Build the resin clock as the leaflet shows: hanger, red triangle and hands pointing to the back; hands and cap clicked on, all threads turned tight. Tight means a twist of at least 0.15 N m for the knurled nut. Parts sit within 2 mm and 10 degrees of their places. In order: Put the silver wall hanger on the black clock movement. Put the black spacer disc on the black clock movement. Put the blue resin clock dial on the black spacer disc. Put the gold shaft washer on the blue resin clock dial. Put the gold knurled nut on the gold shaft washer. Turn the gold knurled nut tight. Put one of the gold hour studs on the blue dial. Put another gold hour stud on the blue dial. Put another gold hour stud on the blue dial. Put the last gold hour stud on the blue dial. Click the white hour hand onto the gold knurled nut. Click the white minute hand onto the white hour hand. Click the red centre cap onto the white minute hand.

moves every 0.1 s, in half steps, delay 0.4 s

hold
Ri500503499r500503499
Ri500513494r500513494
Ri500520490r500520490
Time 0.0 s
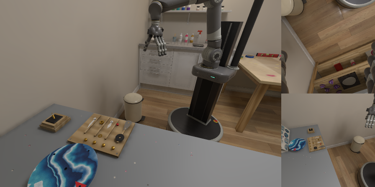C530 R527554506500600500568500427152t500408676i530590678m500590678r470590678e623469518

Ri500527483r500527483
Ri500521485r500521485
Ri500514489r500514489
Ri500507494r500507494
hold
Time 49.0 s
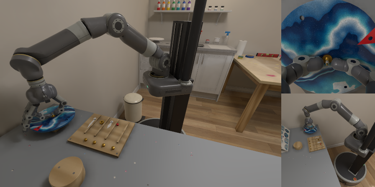C530 R391608376503600501426503433015t500479658i530611667m500517660r470611667e469508425

R561458499500490500500
R593474497500484500500i500503498r500502498
R617490497500478500500i500501499r500503497e576428517
R628500497500476502500r500503497
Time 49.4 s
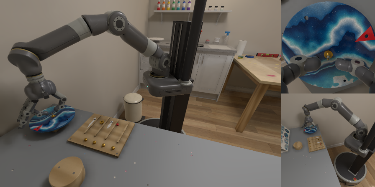C530 R393600376502600501427502432025t500475658i530620660m500523660r470622659e473502427

R628506497500476502500i500501499r500505496
R622520498500478500500i500503497r500503497
R613538498500480498500
R599554498500482498500r500505496
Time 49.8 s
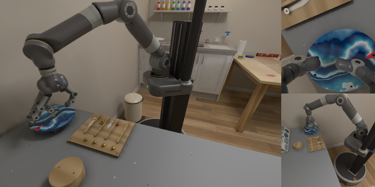C530 R415596376501600501437501423026t500474658i530623658m500523660r470620661e489487432

R585562497500484500500r500505496
R559550499500488500500
R535532500r500503497
R514514501500498498500
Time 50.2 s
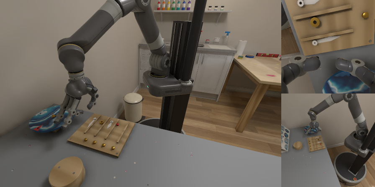C530 R441602375500600500450500413026t500474658i530623659m500523660r470619662e500480435

hold
hold
hold
R500502498
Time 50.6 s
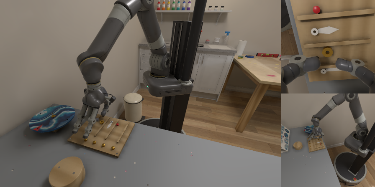C530 R452612375500600500457500410026t500474658i530622659m500523660r470624658e501480434

R500504498
R500508498
R498514498
R500518498
R500518500
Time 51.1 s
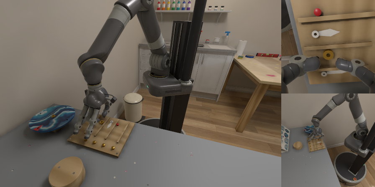C530 R452612375500600500457500410026t500474658i530622659m500523660r470625657e501480433

R500514500
R500508500
R500504500
hold
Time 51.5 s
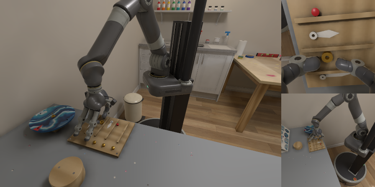C530 R452615374500600500457500410026t500474658i530622659m500523660r470625657e499481432

hold
Rt500505500i500502498m500495500
hold
Rt500505500m500495500
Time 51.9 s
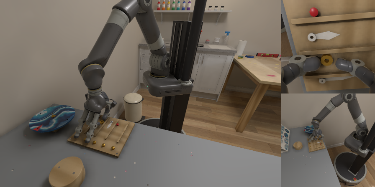C530 R452617374500600500457500410026t500474658i530622659m500523660r470625657e499482431

Rt500504500i500503497m500495500
Rm500495500
Rt500499500m500498500
Rt500500498i500502498m500497498r500498502
Ri500499500r500493506
